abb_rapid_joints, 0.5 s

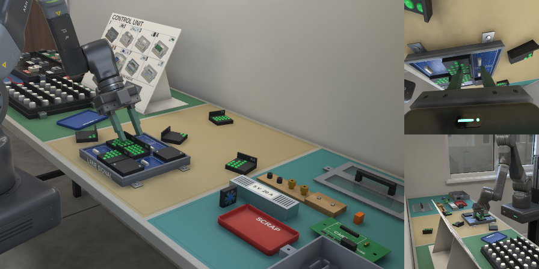R joints -21 46 109 -42 47 -22, 465 -13 867, -2 -52 -85, 98 -18 9, 41. Torso joints 471. Base. Camera -304 -827 1327, 74 56 -38, 62 -79 5
MoveAbsJ [-20.8,45.9,109.2,-41.7,46.6,-22.4], vmax, fine, tool0;
g_MoveTo 41.0;
Set_torso [470.5];
Set_base [0.0,0.0,0.0];

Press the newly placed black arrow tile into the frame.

MoveAbsJ [-21.2,39.9,108.9,-36.7,49.2,-27.1], vmax, fine, tool0;
g_MoveTo 21.6;
Set_base [-0.2,-0.3,0.0];
